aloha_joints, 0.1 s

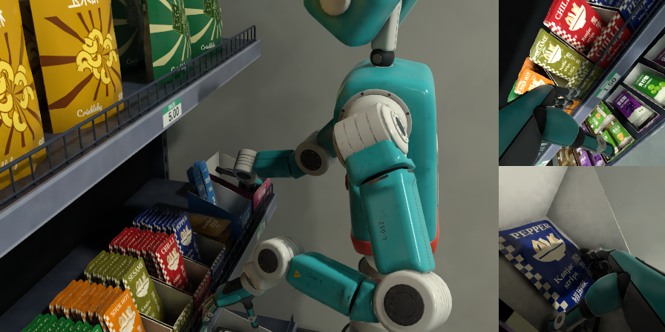R joints 37 14 10 44 -35 -59 99, 393 -354 7, 24 -6 -97, -8 -100 4, 63, tips 10 -15 78, 14 76 78, 2 77 79, -9 77 77, -19 75 63. L joints -25 33 -2 132 10 -60 27, 245 191 68, 0 0 -100, -100 0 0, 63, tips 10 8 81, 14 -69 82, 3 -70 83, -8 -70 80, -19 -69 68. Torso joints 256. Camera 16 866 657, 26 -88 -40, -96 -28 0
[-0.436, 0.574, -0.035, 2.307, 0.179, -1.042, 0.464, 1.00, 0.010, 0.008, 0.081, 0.014, -0.069, 0.082, 0.003, -0.070, 0.083, -0.008, -0.070, 0.080, -0.019, -0.069, 0.068, 0.645, 0.240, 0.180, 0.763, -0.606, -1.035, 1.722, 1.00, 0.010, -0.015, 0.078, 0.014, 0.076, 0.078, 0.002, 0.077, 0.079, -0.009, 0.077, 0.077, -0.019, 0.075, 0.063, 0.256]

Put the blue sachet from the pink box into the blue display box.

[-0.435, 0.574, -0.035, 2.307, 0.180, -1.043, 0.463, 1.00, 0.010, 0.008, 0.081, 0.014, -0.069, 0.082, 0.003, -0.070, 0.083, -0.008, -0.070, 0.080, -0.019, -0.069, 0.068, 0.636, 0.240, 0.183, 0.785, -0.600, -1.045, 1.710, 0.93, 0.010, -0.002, 0.082, 0.014, 0.065, 0.083, 0.002, 0.064, 0.083, -0.009, 0.064, 0.080, -0.019, 0.065, 0.070, 0.256]
